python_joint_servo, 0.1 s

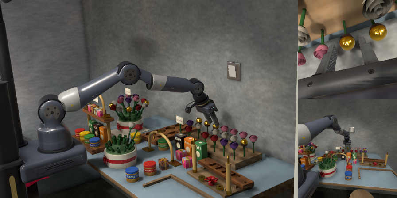R joints 19 76 27 7 51 -15, 791 -231 941, 45 -5 -89, 12 99 0, 44. Torso joints 575. Base. Camera -514 -1550 1557, 56 79 -25, 81 -59 -7
arm.servo_j([0.335, 1.329, 0.467, 0.123, 0.891, -0.265])
arm.gripper.move(0.044)
torso.move(0.575)
base.move(0.000, 0.000, 0.000)

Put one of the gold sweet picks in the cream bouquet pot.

arm.servo_j([0.335, 1.389, 0.399, 0.133, 0.893, -0.267])
